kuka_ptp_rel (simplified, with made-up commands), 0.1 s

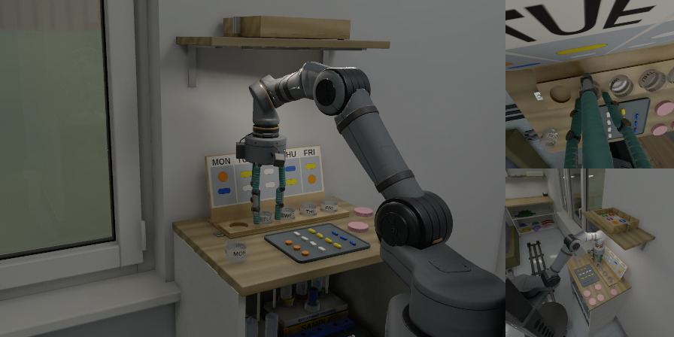R joints 65 -28 34 71 -26 89 -51, 465 -399 835, 0 0 -100, -21 -98 0, 56. Torso joints 565. Base. Camera 183 742 1253, 26 -93 -25, -96 -27 2

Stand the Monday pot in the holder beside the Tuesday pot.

PTP_REL {A1 -0.58, A2 0.74, A3 -0.49, A4 -1.33, A5 -0.93, A6 2.32, A7 -1.08}
